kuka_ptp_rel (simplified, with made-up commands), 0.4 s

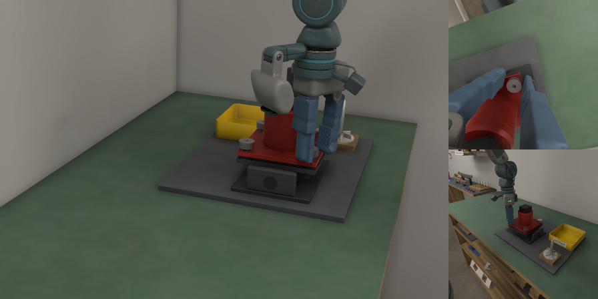R joints -18 35 112 0 33 35, 512 157 90, 0 0 -100, 28 96 0, 34. Torso joints 256. Camera 40 1086 488, 53 -77 -36, -82 -58 4

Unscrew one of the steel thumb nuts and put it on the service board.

PTP_REL {A1 0.90, A2 1.06, A3 -2.14, A4 0.18, A5 1.41, A6 42.00}
GRIP(0.0)
